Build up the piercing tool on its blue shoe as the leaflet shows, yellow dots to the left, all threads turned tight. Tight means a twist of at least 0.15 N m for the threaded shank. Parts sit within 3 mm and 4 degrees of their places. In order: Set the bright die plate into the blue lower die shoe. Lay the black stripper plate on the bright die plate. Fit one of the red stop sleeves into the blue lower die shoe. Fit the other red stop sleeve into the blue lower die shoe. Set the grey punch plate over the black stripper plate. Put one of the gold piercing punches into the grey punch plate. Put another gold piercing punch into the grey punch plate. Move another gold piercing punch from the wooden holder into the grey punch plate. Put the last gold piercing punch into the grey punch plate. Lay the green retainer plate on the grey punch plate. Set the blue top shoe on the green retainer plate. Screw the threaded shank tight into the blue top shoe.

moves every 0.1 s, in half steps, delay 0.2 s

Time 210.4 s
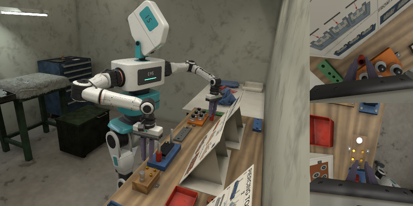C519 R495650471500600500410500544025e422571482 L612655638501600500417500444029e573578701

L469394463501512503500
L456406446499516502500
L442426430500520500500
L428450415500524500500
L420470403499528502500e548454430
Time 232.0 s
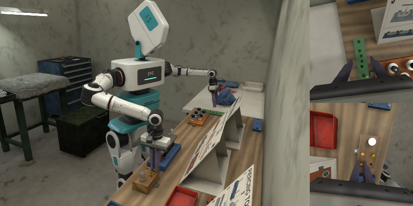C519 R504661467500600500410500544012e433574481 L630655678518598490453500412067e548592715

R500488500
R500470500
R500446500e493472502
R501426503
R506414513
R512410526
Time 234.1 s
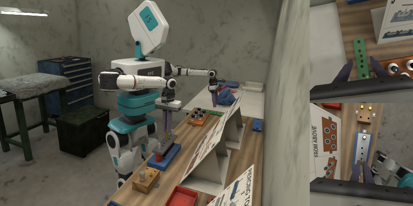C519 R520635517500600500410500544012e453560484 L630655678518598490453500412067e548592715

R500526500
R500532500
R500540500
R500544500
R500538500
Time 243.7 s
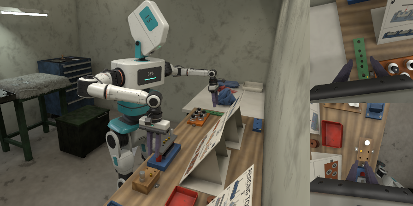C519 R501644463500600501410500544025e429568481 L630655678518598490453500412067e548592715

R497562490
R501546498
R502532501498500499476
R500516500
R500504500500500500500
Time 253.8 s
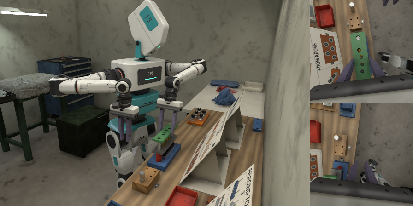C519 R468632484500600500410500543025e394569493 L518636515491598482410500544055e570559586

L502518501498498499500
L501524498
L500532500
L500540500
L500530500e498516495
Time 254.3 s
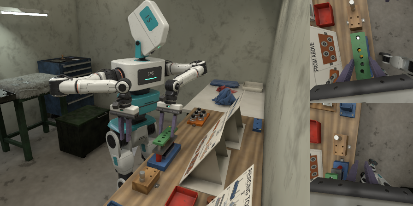C519 R468632484500600500410500543025e394569493 L519644514491598481410500543055e570564585

L500516500e497504497
hold
L499496502
hold
hold
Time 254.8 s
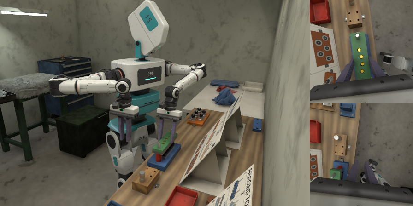C519 R468632484500600500410500543025e394570493 L519649514491598481410500543055e570566585

L500502500500500500512
hold
hold
hold
hold
hold
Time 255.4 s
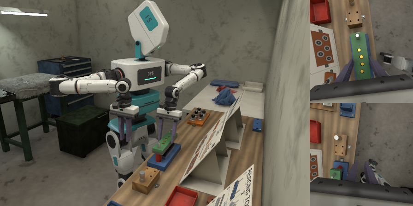C519 R468632484500600500410500543025e394570493 L519649514491598481410500543067e570566585

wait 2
R490500488 L499486502
R475500476 L500468500
R457500461 L500446500
R448500450 L500434500
R456500457 L500442500e498466506
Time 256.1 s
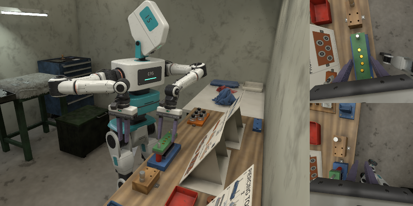C519 R463632479500600500410500543025e390571496 L519643514491598481410500543067e570563586

R470498470 L500462500
R484498486 L502482501
L502494501
hold
hold
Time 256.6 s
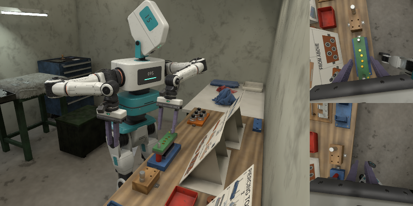C519 R456632472500600501410500543025e386573499 L519633515491598481410500543067e570558587

B500500501
B496500507
B488500518
B479499531
R501498503 B471499543
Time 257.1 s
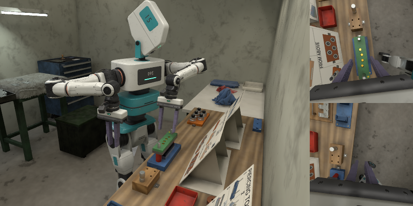C519 R459632474500600501408500540025e387573498 L520634519492598481408500539067e569558591

B465499553
L502500501 B460498561
B456497568
R500500500 B453497572
B452497574
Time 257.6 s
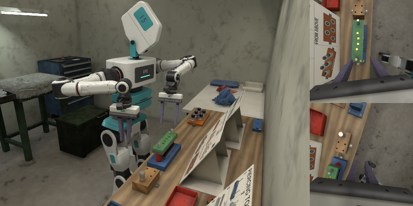C519 R472632487500600500402500521025e398573496 L523633543496598479402500520067e555558625

B452496573
L500500500 B454496570
B458497565
B463498558
B469499548
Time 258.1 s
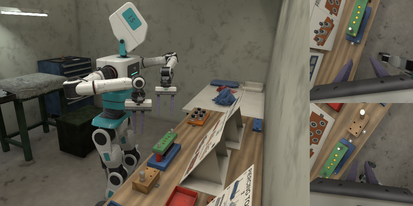C519 R484632508500600500400500493025e411573496 L518633576502598479400500493067e527558664

R501500498 B476499537
L499500497 B484500525
B492500513
R499502497 B500500506
B508500510
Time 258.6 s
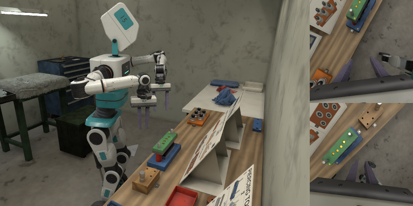C519 R488631518500600500402500481025e417573497 L513633590504598479402500480067e511558678

B515500520
R506500502 B521501530
B528501539
B534502548
R502500501 B540502556
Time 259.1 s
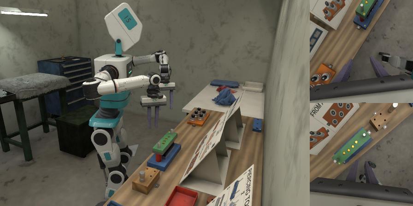C519 R512632526500600500405500470025e438573497 L529633600507598480405500469067e516558686

B544502563
R501500503 B548503568
L501500503 B552504572
R501500503498500499500 B554504575
B555504577
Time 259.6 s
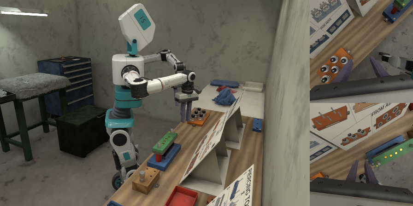C519 R564632554500600500416500447025e498573507 L561633630511598482416500446067e526558709

B555504578
B555504577
B553504575
B551504571
B547503567
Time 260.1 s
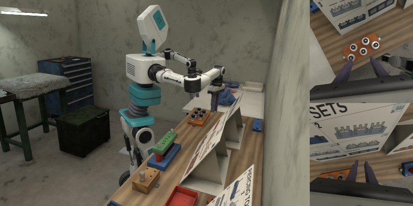C519 R613632602500600500435500424025e564573537 L587633673516598486435500424067e530558739

B543502561
B539502554
L499500497 B533501546
B527501538
R497498497 B520501529
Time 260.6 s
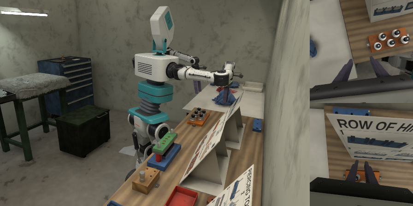C519 R636632641500600499451499413025e605573573 L597634706518598490452500412067e528558761

B513500519
R499500496 B506500509
L501498496
hold
hold
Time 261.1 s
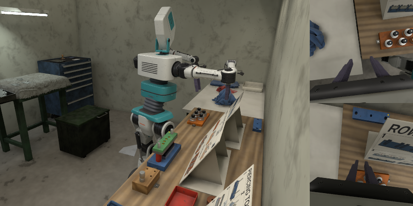C519 R641632653500600500457500410025e615573584 L599633716519598491457500410067e526558767

hold
R506502502500508500500
R514502503500516500540
R525504507500530500540
R536504513500546500540
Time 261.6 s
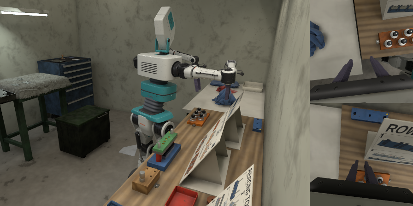C519 R643632654500600500452500413025e615573584 L599633716519598491457500410067e526558767

R548506515500562500540
R558508516500576500532
R566512517500582500500
R574512514501584498500
R580514501501578498500
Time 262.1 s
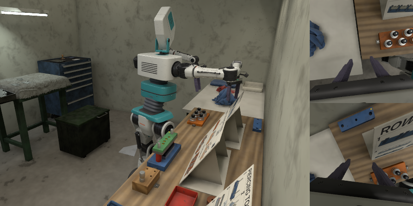C519 R659635659499600500406499465087e621570593 L599633716519598491457500409067e526558767

R588518487501570498500e518490534
R591522471499560497500
R593524459499548496500
R588526451501538498500
R577524445501530498500
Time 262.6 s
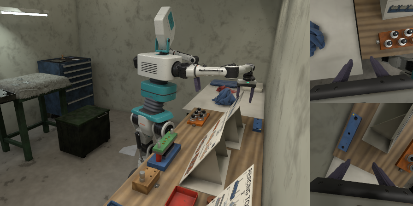C519 R683640652499600500403499524087e626569603 L599633716519598491457500409067e526558767

R557524442499524497500
R533524437499518497500
R508526431499512497500
R488526426499506497500
R481526434501504498500
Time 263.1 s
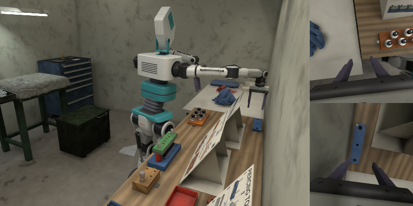C519 R693647635499600500409500542087e627572604 L599633716519598491457500410067e526558767

R482526449
R487526470
R495522485
R498514495
hold
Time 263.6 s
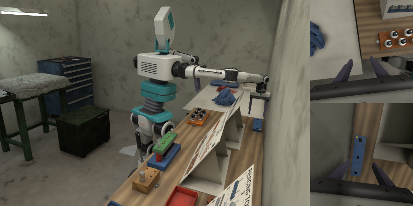C519 R690654626500600500410500543087e622574595 L599633716519598491457500409067e526558767

hold
hold
R503508499500502500504
R505520498
R506540496
R506556496
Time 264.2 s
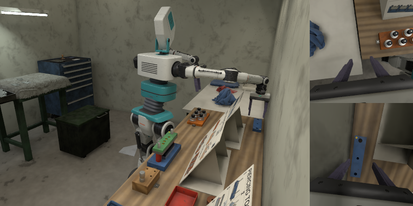C519 R690655625500600500410500544087e623575595 L599633716519598491457500409067e526558767

R503562497
R501560498
R500544500
R500526500
R500512500
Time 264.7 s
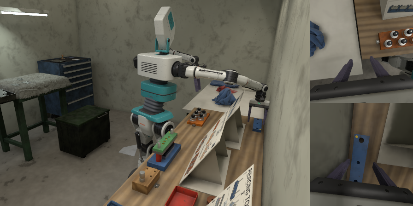C519 R691671625500600500410500544091e625579599 L599633716519598491457500410067e526558767

hold
hold
R500500500499500502460
R500500500499500502460e502496505
R500500500500500500460e503494503
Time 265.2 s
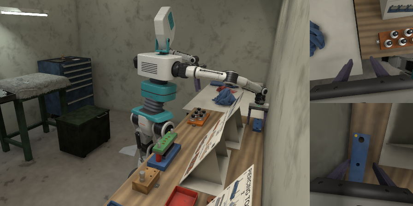C519 R691673624500600499410500544091e625579600 L599633716519598491457500410067e526558767

hold
hold
R497500501501500503460
R497500501503500503460
R497500501501500503490
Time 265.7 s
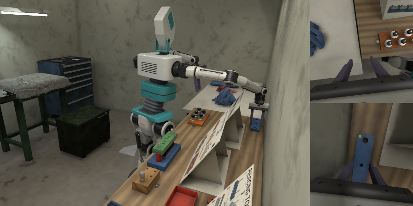C519 R692673624501600499410501544056e625578600 L599633716519598491457500409067e526558767

R497500501501500503490
R497500501501500503490
hold
R500500500
hold
hold
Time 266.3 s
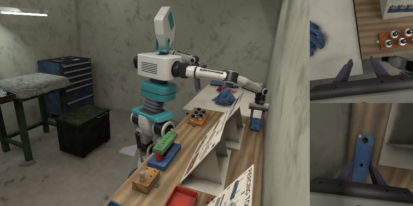C519 R691673625500600500410500544056e625578600 L599633716519598491457500410067e526558767

hold
R500496500
R500490500
R501484503
R502476505
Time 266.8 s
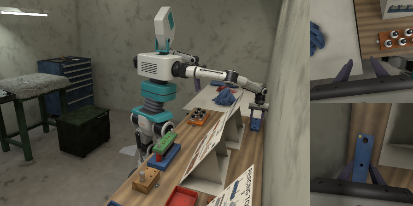C519 R691673625500600500410500544056e625578600 L599633716519598491457500410067e526558767

R503464514
R508452524
R509444535
R512432543
R513430553
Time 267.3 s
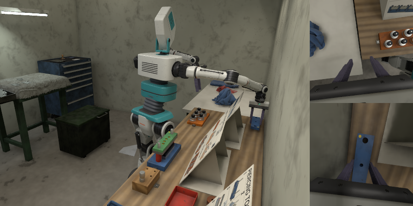C519 R692666629499600499410499544056e626577602 L599633716519598491457500409067e526558767

R512438562501502498500
R510452574
R508458579501502498500
R498458584501504498500
R485456584501506498500
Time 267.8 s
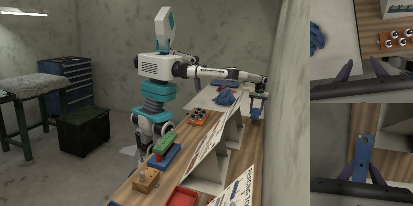C519 R695654647499600499411500545056e630574612 L599633716519598491457500409067e526558767

R466458577501508498500e505478517
R452460570503508499500e500474500
R433462561502510501500
R418460556502512501500
R410462551500512500500
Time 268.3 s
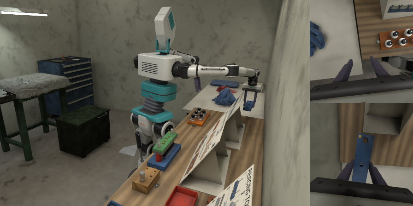C519 R687647665500600500414500552056e630569615 L599633716519598491457500410067e526558767

R407460547502514501500
R402460537502516501500
R400460524502518501500
R401462505499520502500
R404462489499520502500
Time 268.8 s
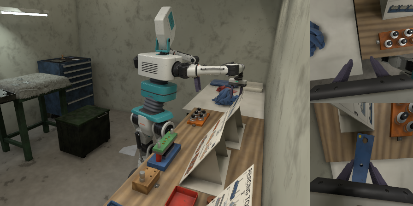C519 R661640677501600500423501564056e628567608 L599634716519598491457500410067e526558767

R407464469501522503500
R408466454501524503500
R417470447499524502500
R428472451499522502500
R443476458499518502500
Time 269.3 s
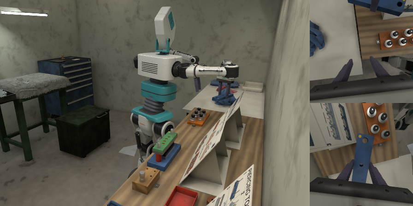C519 R635633669501600500439500579056e621569593 L599633716519598491457500410067e526558767

R455478467499514502500
R469482478499508502500
R481486487500504500500
R491488495500502500500
hold
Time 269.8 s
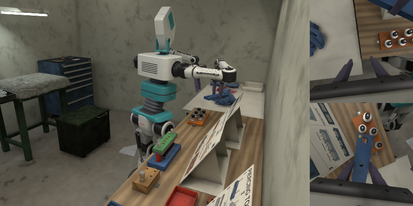C519 R623630660500600500451500587056e616572585 L599633716519598491457500409067e526558767

hold
hold
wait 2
R496488501
hold
hold
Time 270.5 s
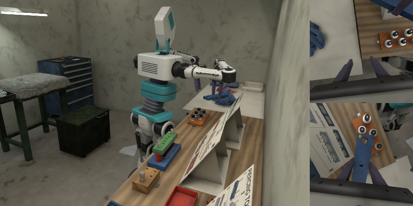C519 R622630659500600500451500587056e616572585 L599633716519598491457500409067e526558767

R500488500
hold
B498500497
B493500490
B486500479
